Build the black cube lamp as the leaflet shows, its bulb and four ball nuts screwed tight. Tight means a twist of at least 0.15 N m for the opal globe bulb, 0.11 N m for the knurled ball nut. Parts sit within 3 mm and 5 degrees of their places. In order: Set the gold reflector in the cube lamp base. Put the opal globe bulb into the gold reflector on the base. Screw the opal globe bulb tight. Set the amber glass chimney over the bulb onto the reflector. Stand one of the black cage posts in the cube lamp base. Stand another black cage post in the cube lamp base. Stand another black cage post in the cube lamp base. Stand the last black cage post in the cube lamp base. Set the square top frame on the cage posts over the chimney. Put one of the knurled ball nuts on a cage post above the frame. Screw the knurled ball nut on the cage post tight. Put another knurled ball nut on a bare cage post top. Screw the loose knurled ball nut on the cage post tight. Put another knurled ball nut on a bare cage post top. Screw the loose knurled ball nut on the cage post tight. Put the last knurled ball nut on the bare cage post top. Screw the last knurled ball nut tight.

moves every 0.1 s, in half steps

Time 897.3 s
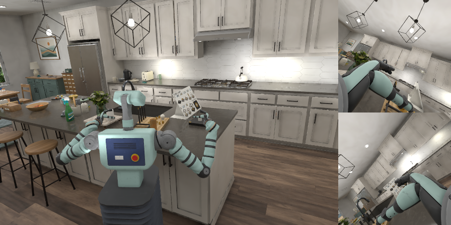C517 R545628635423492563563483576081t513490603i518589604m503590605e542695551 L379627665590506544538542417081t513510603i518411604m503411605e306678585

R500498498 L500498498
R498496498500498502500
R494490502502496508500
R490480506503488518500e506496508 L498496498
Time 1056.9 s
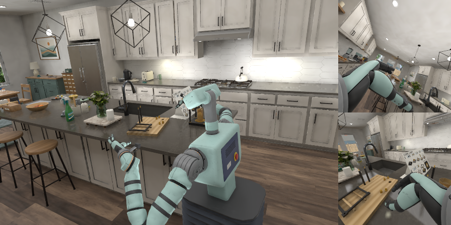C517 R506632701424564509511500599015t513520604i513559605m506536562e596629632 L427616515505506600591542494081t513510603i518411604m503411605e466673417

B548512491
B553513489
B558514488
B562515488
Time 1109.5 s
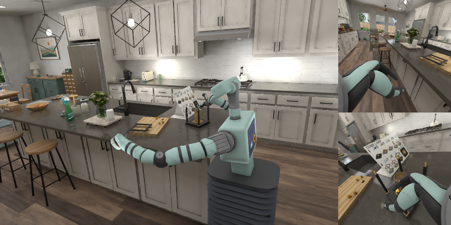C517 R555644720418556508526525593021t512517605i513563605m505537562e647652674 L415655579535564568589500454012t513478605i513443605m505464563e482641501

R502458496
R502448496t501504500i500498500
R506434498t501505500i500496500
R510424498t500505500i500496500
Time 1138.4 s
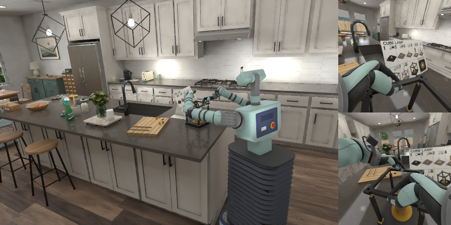C517 R572640734446564446429500571001t513530604i513549605m506538553e677645724 L545640759554564554570500429001t513471604i514452606m506462552e538629646

R502508498 L502506496
R502508498 L502506496
R502506496 L502506496
R502506496 L502506496
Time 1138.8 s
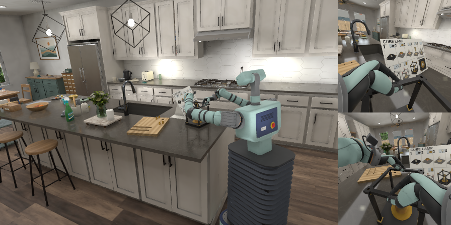C517 R572643734446564446429500571001t513530604i513549605m506538553e677647724 L545642759554564554570500429001t513470604i514452606m506462552e538630645

R502506498 L500506496
R502506498 L500506496
R502506496 L502506496
R502506496 L502506496
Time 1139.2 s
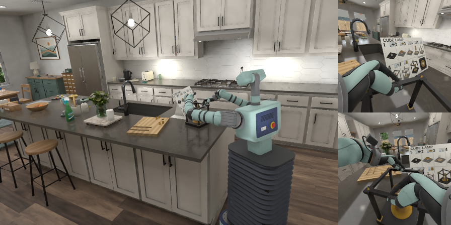C517 R572645735446564446429500571001t513530604i513549605m506538553e678648724 L545645759554564554570500429001t513470604i514452606m506462552e538631645

R500506496 L502504496
L502502496
R502498498
hold
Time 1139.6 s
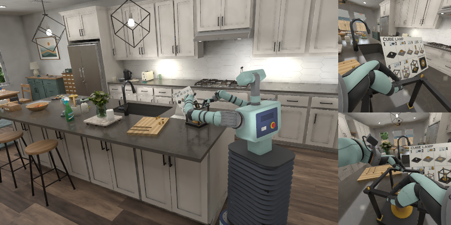C517 R572646734446564446429500571001t513530604i513549605m506538553e678649723 L545645759554564554570500429001t513470604i514452606m506462552e538632645

L500498498
Rt501515494i503485494 Lt502484494i502516494
Rt500505498i501495498 Lt501494498i501505498
Rt500499500i499500500 L502498498t500501500i500499500
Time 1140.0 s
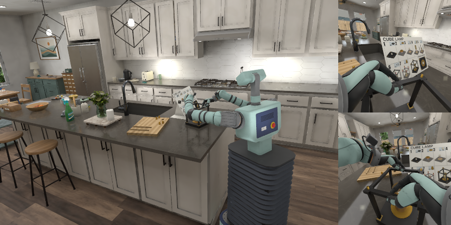C517 R572646734446564446429500571002t514529604i514550605m506538553e678649723 L545646759554564554570500429002t514471604i514451606m506462552e538632645

Rt500499500i499501500 Lt500501500i500499500
Rt500498500i500501500 Lt500502500i500498500
Rt500498500i500502500 Lt500502500i500498500
Rt500494500i500506500m500500501 Lt500505500i500494500m500500501
Rt499494500i499507500m500501503 Lt499507500i499493500m500500502
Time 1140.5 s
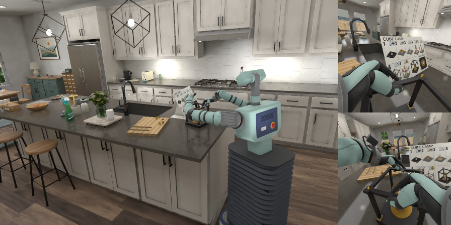C517 R572646735446564446429500571007t513526604i513553605m506538553e678649723 L545646759554564554570500429007t513475604i514448606m506462553e538632645

Ri499504500m500499504 Lt499505500m500502506
Ri500502500m500500505 Lm500501507
Lm500501506
Rm500498504 Lm500500504
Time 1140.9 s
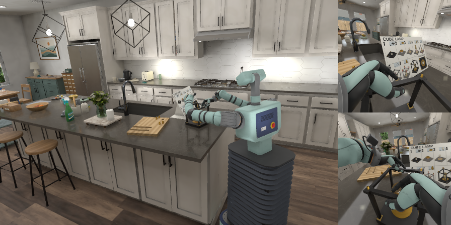C517 R572646734446564446429500571014t513521604i513557605m506538558e678649723 L545646759554564554570500429014t513479604i513442606m506464560e538632645

Rm499499504
Lt500499500
Lm500499501
Rm500500501
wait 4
